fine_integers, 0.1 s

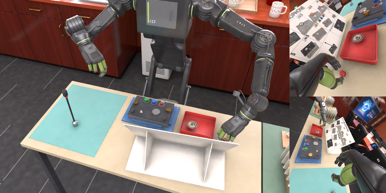R 498 -176 1084, 0 0 -100, 50 87 0, 31, tips 15 24 124, 24 70 125, 6 70 125, -10 40 66, -21 40 59. L 492 438 834, 0 0 -100, -71 70 0, 29, tips 15 -25 124, 23 -69 125, 6 -69 126, -10 -40 66, -21 -39 59. Base. Camera 1280 328 1789, -68 -25 -69, -32 95 -2
49808,-17619,108391,-8121,-30325,-8,3127,1538,2363,12430,2398,6991,12502,604,6990,12522,-1001,4027,6631,-2115,3960,5917,49181,43808,83406,12071,-29003,23,2883,1520,-2501,12443,2343,-6908,12489,636,-6861,12562,-993,-4002,6600,-2143,-3922,5947,0,0,0

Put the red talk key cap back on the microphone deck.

49797,-17634,108389,-8121,-30327,-10,3124,1553,2354,12436,2358,6929,12507,600,6916,12523,-1003,4026,6636,-2166,3957,5858,49149,43648,82651,12069,-29000,17,2864,1529,-2543,12385,2366,-6839,12497,634,-6844,12541,-1031,-4011,6623,-2100,-3846,5951,-15,-6,0
